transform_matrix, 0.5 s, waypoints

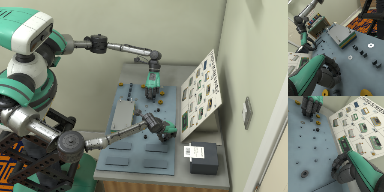R 661 -53 24, -1 0 -100, 64 77 0, 12, tips 15 34 124, 24 61 125, 6 61 125, -10 40 66, -21 39 60. L 565 248 23, -1 0 -100, 8 100 0, 12, tips 15 -33 124, 24 -60 125, 6 -60 125, -10 -40 66, -22 -39 60. Base. Camera 680 -966 1080, -9 75 -66, 99 10 -2
right matrix: -0.768 0.641 -0.006 0.661 0.641 0.768 0.000 -0.053 0.004 -0.004 -1.000 0.024; gripper: 0.012; thumb: 0.015 0.034 0.124; index: 0.024 0.061 0.125; middle: 0.006 0.061 0.125; ring: -0.010 0.040 0.066; little: -0.021 0.039 0.060
left matrix: -0.997 0.083 -0.006 0.565 0.083 0.997 0.004 0.248 0.007 0.003 -1.000 0.023; gripper: 0.012; thumb: 0.015 -0.033 0.124; index: 0.024 -0.060 0.125; middle: 0.006 -0.060 0.125; ring: -0.010 -0.040 0.066; little: -0.022 -0.039 0.060
base: 0.000 0.000 0.000

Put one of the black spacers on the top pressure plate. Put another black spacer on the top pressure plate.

right matrix: -0.768 0.641 -0.006 0.657 0.641 0.768 -0.001 -0.053 0.004 -0.004 -1.000 0.034; gripper: 0.000; thumb: 0.015 0.039 0.123; index: 0.023 0.058 0.125; middle: 0.006 0.058 0.124; ring: -0.010 0.041 0.065; little: -0.021 0.039 0.059
left matrix: -0.997 0.083 -0.006 0.562 0.083 0.997 0.004 0.245 0.007 0.003 -1.000 0.033; gripper: 0.000; thumb: 0.015 -0.039 0.123; index: 0.023 -0.057 0.125; middle: 0.006 -0.055 0.124; ring: -0.010 -0.040 0.063; little: -0.021 -0.039 0.058
